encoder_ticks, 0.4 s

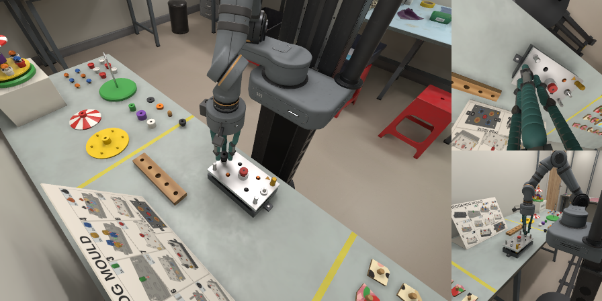R joints 84 -114 31 117 -9 37 126, 360 7 98, 0 0 -100, -96 28 0, 28. Torso joints 766. Base. Camera 694 293 657, -48 -41 -78, -67 74 3
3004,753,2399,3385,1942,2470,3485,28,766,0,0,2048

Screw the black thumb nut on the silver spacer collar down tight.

3037,724,2410,3359,1933,2486,3843,38,767,0,0,2048
